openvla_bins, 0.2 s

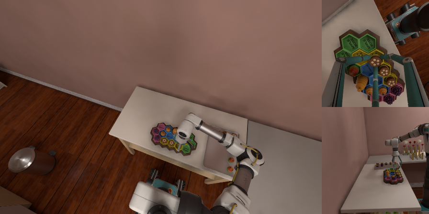R 138 276 1019, 1 53 85, -99 14 -8, 32, tips 0 -22 199, 20 11 199, -19 12 200. Base. Camera 1087, 0 -52 -86

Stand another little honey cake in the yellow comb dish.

127 133 137 128 128 128 26 128 128 128 128 128 128 128 128 128 128 128 128
